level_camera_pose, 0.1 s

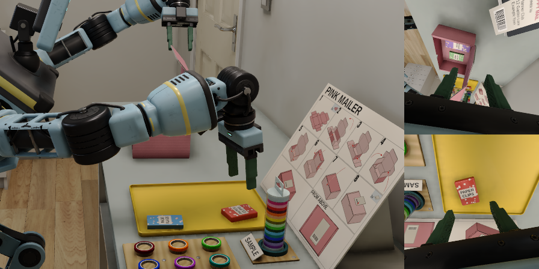R 112 504 1180, 12 99 5, -45 1 89, 66. L -51 348 1825, 7 84 -53, 99 1 15, 51. Base. Camera 599, 2 33 94, 100 -5 0
R528626545512599505455501589066 L487587706507584447599501515051 B500500500

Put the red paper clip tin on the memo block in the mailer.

R529626544513599505455501589066
